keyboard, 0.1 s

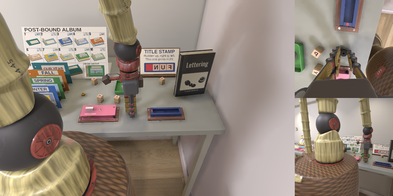R -56 542 533, 0 100 1, 19 0 -98, 20. Base. Camera 567, 1 66 75, 100 -2 0

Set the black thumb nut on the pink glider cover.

> r7 x8
